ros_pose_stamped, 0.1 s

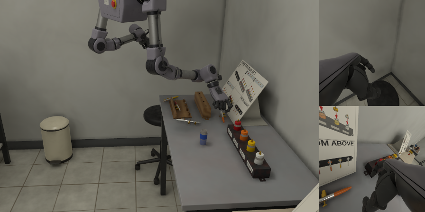R 331 -451 92, 4 4 -100, -3 -100 -4, 37, tips 15 9 119, 24 79 114, 5 43 75, -11 40 66, -27 38 59. L 388 301 253, 36 -30 -88, -64 -77 0, 28, tips 15 -17 125, 23 -76 126, 5 -43 74, -11 -40 66, -27 -38 59. Base. Camera -854 -1513 826, 53 74 -42, 81 -58 1
right_pose: {position: {x: 0.3312, y: -0.4508, z: 0.0922}, orientation: {x: -0.999, y: 0.015, z: -0.022, w: 0.018}}
right_gripper: {position: 0.0370}
right_thumb: {thumb_x: 0.0151, thumb_y: 0.0090, thumb_z: 0.1191}
right_index: {index_x: 0.0237, index_y: 0.0788, index_z: 0.1136}
right_middle: {middle_x: 0.0050, middle_y: 0.0431, middle_z: 0.0747}
right_ring: {ring_x: -0.0113, ring_y: 0.0402, ring_z: 0.0658}
right_little: {little_x: -0.0271, little_y: 0.0379, little_z: 0.0595}
left_pose: {position: {x: 0.3880, y: 0.3005, z: 0.2528}, orientation: {x: 0.912, y: -0.332, z: 0.228, w: 0.082}}
left_gripper: {position: 0.0280}
left_thumb: {thumb_x: 0.0153, thumb_y: -0.0167, thumb_z: 0.1246}
left_index: {index_x: 0.0231, index_y: -0.0759, index_z: 0.1260}
left_middle: {middle_x: 0.0050, middle_y: -0.0434, middle_z: 0.0740}
left_ring: {ring_x: -0.0113, ring_y: -0.0402, ring_z: 0.0659}
left_little: {little_x: -0.0271, little_y: -0.0378, little_z: 0.0591}
base: {forward: 0.0000, left: 0.0000, turn_left: 0.000}

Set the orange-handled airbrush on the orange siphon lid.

right_pose: {position: {x: 0.3499, y: -0.4396, z: 0.0782}, orientation: {x: -0.997, y: -0.068, z: -0.019, w: 0.012}}
right_gripper: {position: 0.0249}
right_thumb: {thumb_x: 0.0151, thumb_y: 0.0190, thumb_z: 0.1081}
right_index: {index_x: 0.0227, index_y: 0.0698, index_z: 0.1096}
right_middle: {middle_x: 0.0050, middle_y: 0.0431, middle_z: 0.0746}
right_ring: {ring_x: -0.0115, ring_y: 0.0405, ring_z: 0.0656}
right_little: {little_x: -0.0274, little_y: 0.0378, little_z: 0.0596}
left_pose: {position: {x: 0.3881, y: 0.3005, z: 0.2528}, orientation: {x: 0.912, y: -0.332, z: 0.228, w: 0.083}}
left_gripper: {position: 0.0278}
left_thumb: {thumb_x: 0.0152, thumb_y: -0.0168, thumb_z: 0.1246}
left_index: {index_x: 0.0233, index_y: -0.0763, index_z: 0.1260}
left_middle: {middle_x: 0.0050, middle_y: -0.0432, middle_z: 0.0734}
left_ring: {ring_x: -0.0114, ring_y: -0.0406, ring_z: 0.0658}
left_little: {little_x: -0.0271, little_y: -0.0378, little_z: 0.0592}
base: {forward: 0.0001, left: -0.0003, turn_left: 0.000}
